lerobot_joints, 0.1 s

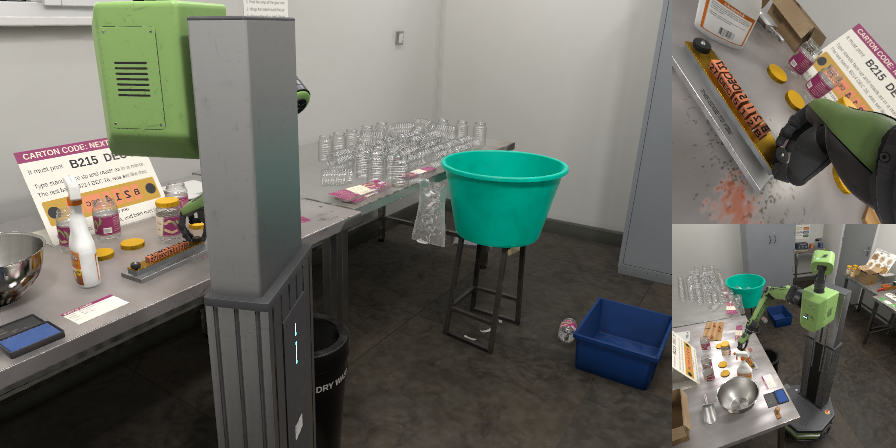R joints -48 65 90 -4 58, 280 -503 46, 6 -11 -99, 100 7 6, 25, tips 14 27 124, 24 67 126, 6 67 125, -10 41 60. Torso joints 790. Base. Camera -455 881 614, 21 -92 -33, -97 -23 -1
{"j1.pos": -48.1, "j2.pos": 65.0, "j3.pos": 90.4, "j4.pos": -3.6, "j5.pos": 57.8, "grip.pos": 26, "thumb_x.pos": 13.9, "thumb_y.pos": 27.1, "thumb_z.pos": 123.6, "index_x.pos": 23.8, "index_y.pos": 67.4, "index_z.pos": 126.0, "middle_x.pos": 5.5, "middle_y.pos": 66.6, "middle_z.pos": 125.1, "ring_x.pos": -10.0, "ring_y.pos": 41.2, "ring_z.pos": 60.5, "t1.pos": 789.6, "forward.pos": 0.0, "left.pos": 0.0, "turn_left.pos": 0.0}

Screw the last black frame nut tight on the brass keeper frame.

{"j1.pos": -47.7, "j2.pos": 64.2, "j3.pos": 87.0, "j4.pos": 5.4, "j5.pos": 47.4, "grip.pos": 25, "thumb_x.pos": 14.1, "thumb_y.pos": 27.2, "thumb_z.pos": 123.7, "index_x.pos": 23.8, "index_y.pos": 66.4, "index_z.pos": 125.0, "middle_x.pos": 6.5, "middle_y.pos": 66.6, "middle_z.pos": 125.1, "ring_x.pos": -10.0, "ring_y.pos": 40.2, "ring_z.pos": 65.5, "t1.pos": 789.6, "forward.pos": 0.0, "left.pos": 0.0, "turn_left.pos": 0.0}
